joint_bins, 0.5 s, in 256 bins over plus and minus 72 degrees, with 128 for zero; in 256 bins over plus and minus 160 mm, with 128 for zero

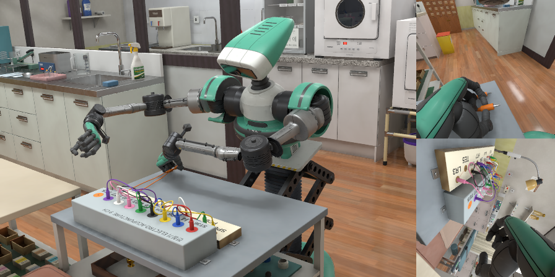R joints 84 72 -60 86 128 -39 -123, 704 -351 175, 90 0 -43, 0 100 -1, 12, tips 17 27 107, 18 66 107, 6 43 74, -10 40 66, -22 39 59. L joints 90 -6 -87 80 106 -57 -4, 312 -269 22, -53 0 -85, 0 100 0, 0, tips 16 -36 106, 20 -56 108, 6 -44 64, -10 -41 57, -21 -41 52. Torso joints 113. Base. Camera 1573 1043 676, -71 -64 -28, -66 75 -5

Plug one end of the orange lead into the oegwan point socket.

128 128 128 128 128 128 128 32 128 128 128 128 128 128 128 128 128 128 128 128 128 128 128 131 128 127 129 131 129 129 0 128 128 128 128 128 128 128 127 127 128 127 127 128 127 127 128 128 128 128
